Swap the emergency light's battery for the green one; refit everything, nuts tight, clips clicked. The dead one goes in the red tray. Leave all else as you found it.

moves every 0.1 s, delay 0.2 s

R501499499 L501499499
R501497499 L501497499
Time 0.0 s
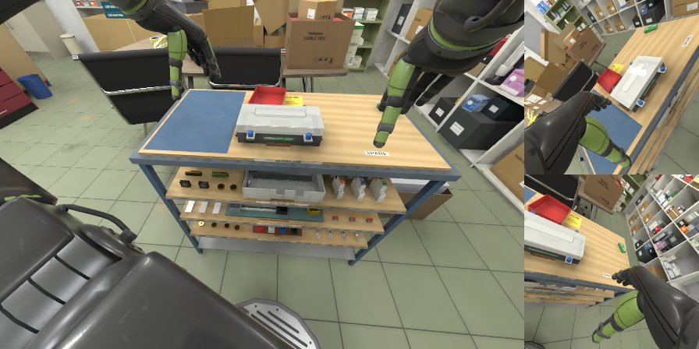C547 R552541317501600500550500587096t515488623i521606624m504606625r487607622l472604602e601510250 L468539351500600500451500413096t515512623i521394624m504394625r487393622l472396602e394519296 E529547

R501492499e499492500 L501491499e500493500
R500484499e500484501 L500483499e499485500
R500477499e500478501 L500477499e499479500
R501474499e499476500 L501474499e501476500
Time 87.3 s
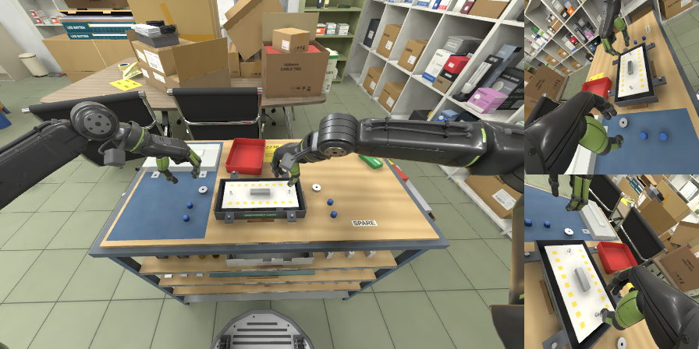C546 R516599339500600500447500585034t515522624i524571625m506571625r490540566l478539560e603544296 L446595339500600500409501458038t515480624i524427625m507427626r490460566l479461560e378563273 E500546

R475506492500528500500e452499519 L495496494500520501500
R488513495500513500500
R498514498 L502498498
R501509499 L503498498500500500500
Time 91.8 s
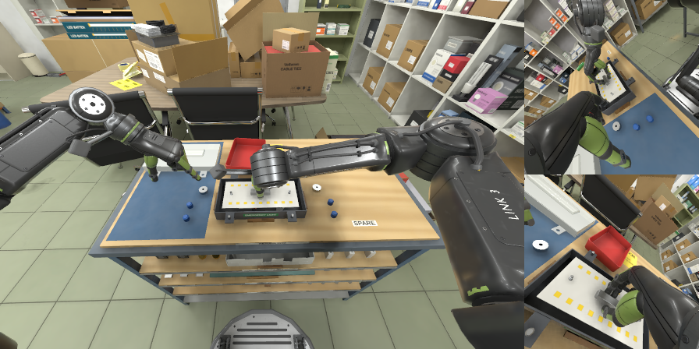C546 R501609336499600501498499600018t515529624i524561625m506563625r490540566l479539560e578549309 L443593336500600500400500498072t515512623i515394624m506456575r490460566l479461560e381563277 E500546

Rt500499500m500496500
Rt500503499i500497499m500499499
Rt500509497i499494498m500497498r500500498l500501498
Rt501516495i498491497m500494496r500500497l501500497
Rt501516495m500493497l501500497
Rr500500497l501501497
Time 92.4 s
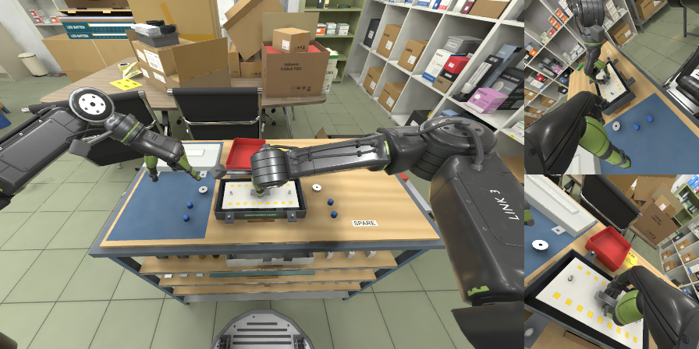C546 R501609336499600501498499600013t515531624i524559625m506559625r490540566l479539560e578549309 L443593335500600500400500498072t515512623i515394624m506456575r490460566l479461560e381563277 E500546

Rr500500497l501500497
Rl500500498
Rr499500497l500500498
R501498499
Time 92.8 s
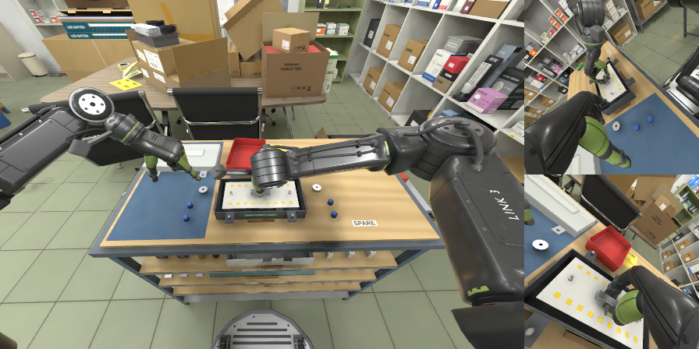C546 R501609336499600501498499600011t515533624i523559625m507559625r491540562l479540555e578549309 L443593335500600500400500498072t515512623i515394624m506456575r490460566l479461560e381563277 E500546

R501494500r500501497l500501498
R501489500
R501487500
R500488499m499493497r499501498l500501499
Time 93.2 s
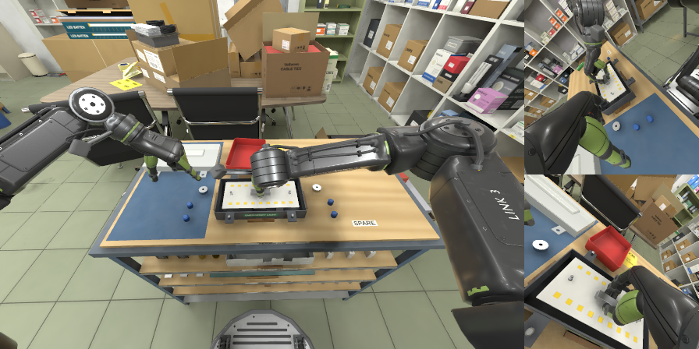C546 R501608336499600501498499600011t515533624i523559625m507559625r490540559l479540553e578549309 L443593335500600500400500498072t515512623i515394624m506456575r490460566l479461560e381563277 E500546

R501491499
R501494499
Rr500502499l500501499
hold
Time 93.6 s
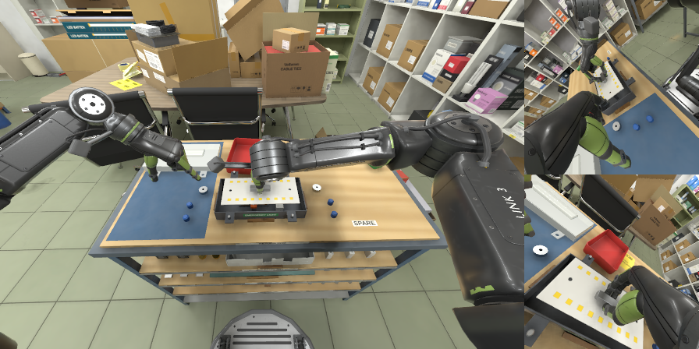C546 R501604336499600501498499600011t515533624i523559625m506559625r490542556l478541552e578547309 L443593335500600500400500498072t515512623i515394624m506456575r490460566l479461560e381563277 E500546

hold
R507492505 Lt500485501i499511501
R514487514 Lt500483499
R525490526501500501500e522495492 Lt500485497i500514499
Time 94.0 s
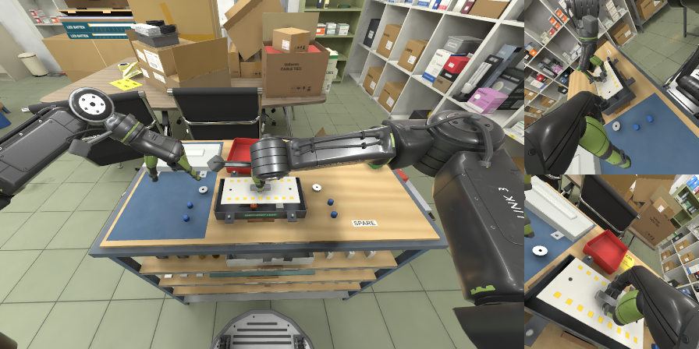C546 R501603336500600501498499600011t515533624i523559625m506559625r490543556l478542551e578546309 L443593335500600500400500498071t515512623i515395624m506456575r490460566l479461560e381563277 E500546

R534497536e526498490 Lt500489490i500513489
R539500541 Lt501489485i501515483
R539500541 Lt501490486i501511485
R538500540 Lt501488492i501510493
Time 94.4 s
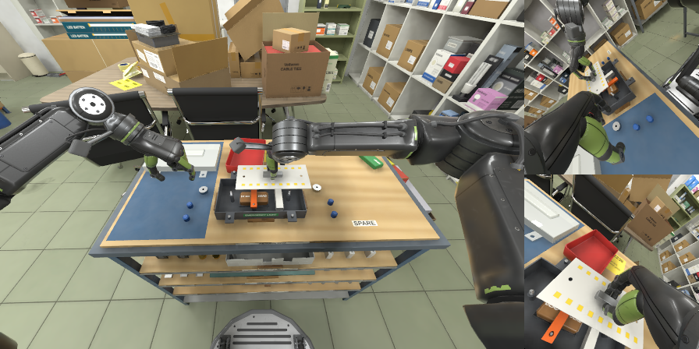C546 R512601349499600501499499600011t515533624i523559625m506559625r490543556l478542551e587545306 L443593336500600500400500498040t515491618i515416619m506456575r490460566l479461560e381563277 E500546

R538499540 Lt500495499i500499501
R538499540e511502494 Lt500495499i500504499m500500498r500500499l500500499
R537501539e507502496 L503499499i501505499m500500499r500500501l500499500
R532509534 L516500500t501498499r500500501l500500501
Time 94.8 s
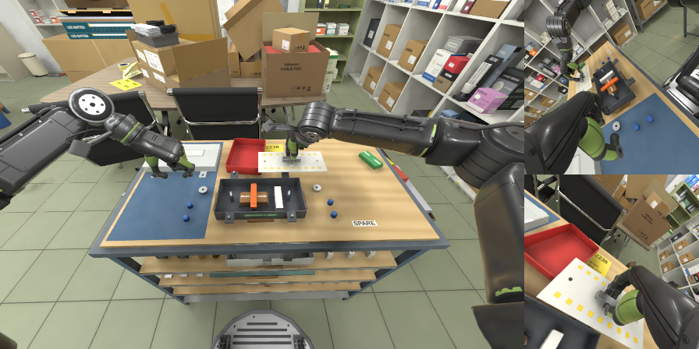C546 R528601367499600501498499600011t515533624i523559625m506559625r490543556l478542551e595547302 L443593335500600500400500498024t516479607i516424609m506456575r490460566l479461560e381563277 E500546

R524520526501500501500 L531502500t501499500l500500501
R514528514 L544504500m500500501
R506531504 L553505501t500501500i500501500l500500499
R500525499 L556505501t500497499i501505499m500500499r500499498l500500498e526504528
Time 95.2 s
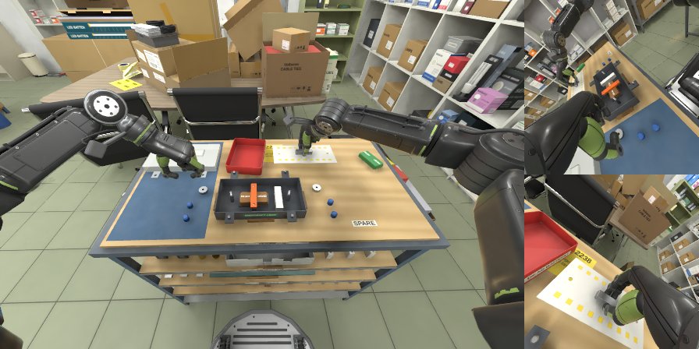C546 R541608381498600501498499600011t515533624i523559625m506559625r490543556l478542551e597550301 L452594336500600500400500498019t517477607i517430608m506456574r490460566l479461560e383564280 E500546

R499517498 L556505500t500499499i500502499m501500500r500500499l500500499e528501528
R499508498 L556505500t500495499i500505499m500500498r500500498l500500499
L555505501t500500501i499498501m500500501r500500501l500500501
L550508501t500500501
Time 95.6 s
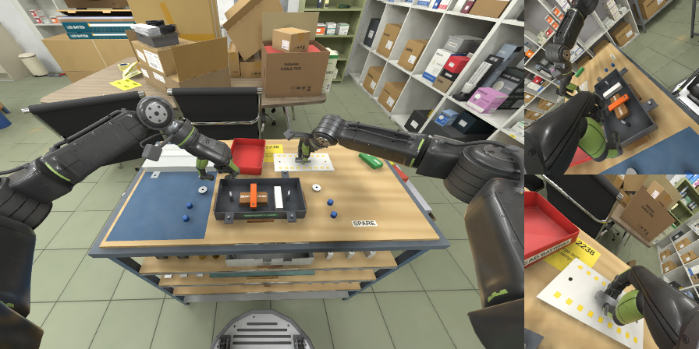C546 R541618381498600502498498600011t515533624i523559625m506559625r490543556l478542551e596556301 L476597336500600500400500498016t517475606i518433607m506456574r490460565l478461559e394566291 E500546

R500499499 L542511500
L528516499
L513517499i500499500l501500500
L504512499
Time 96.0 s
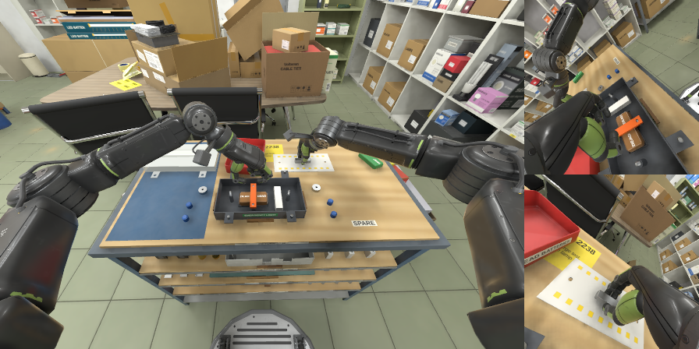C546 R541618381498600502498498600011t515533624i523559625m506559625r490543556l478542551e596557301 L496601337500600500400500498016t517475607i517432608m506456574r490460566l478461560e408568301 E500546

L501505499
L500501499
hold
L500499499
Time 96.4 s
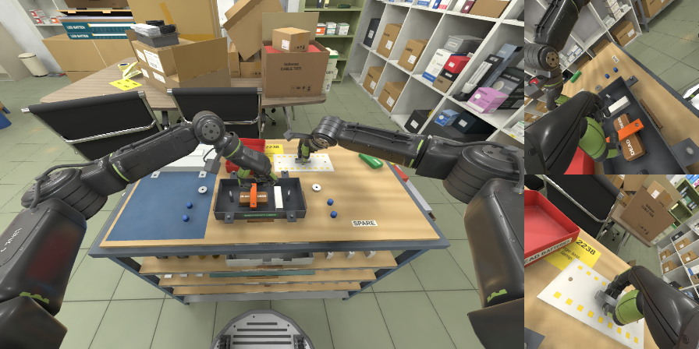C546 R541618381498600502498498600011t515533624i523559625m506559625r490543556l478542551e596557301 L498606337500600500400500498016t517475607i517431608m506456574r490460566l479461560e410571302 E500546

hold
hold
hold
L499499499
L498499499
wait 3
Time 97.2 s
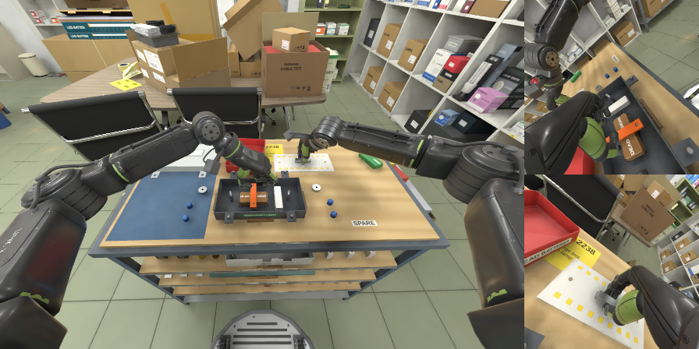C546 R541618381498600502498498600011t515533624i523559625m506559625r490543556l478542551e596557301 L498606337500600500400500498016t517475607i517431608m506456574r490460566l479461560e410571302 E500546

Rt501507498i500496499m500496499 L495506499
Rt499500500i500499500m500499500 L491514499
Rt500498500i500502500m500502500 L491516499
Rt500496500i500504500m500504500 L494514498
